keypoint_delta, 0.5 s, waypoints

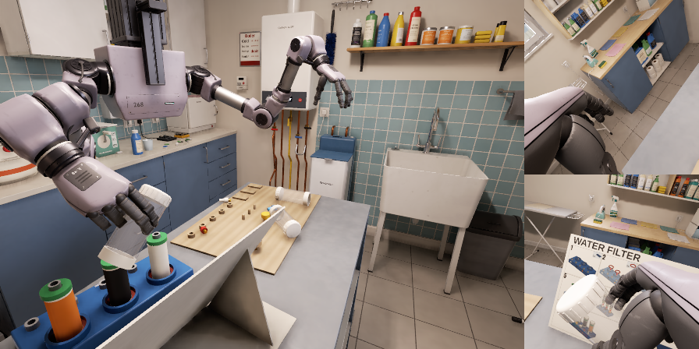R -221 238 429, 24 90 36, 83 0 -55, 51, tips 14 12 124, 23 78 126, 5 78 125, -12 43 56, -28 40 50. L 244 73 1001, 0 100 0, -69 0 72, 96, tips 15 12 123, 26 -105 124, 5 -106 125, -16 -106 122, -40 -102 103. Base. Camera 496, 0 33 94, 100 -1 0

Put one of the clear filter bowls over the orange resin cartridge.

R501501501512500493488500510t503533493i499483497m500484496r500500500l500499501 L500500502501500499501499499t500500500 B526443435
